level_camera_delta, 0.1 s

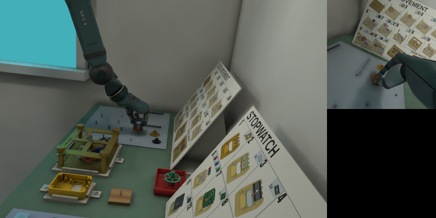R -50 395 924, 5 94 33, 99 0 -15, 0, tips 15 36 124, 16 57 126, 6 44 65. Base. Camera 1230, 3 33 94, 100 -10 0

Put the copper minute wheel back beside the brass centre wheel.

R500497500t501508498i501491497m500501498 B500500500
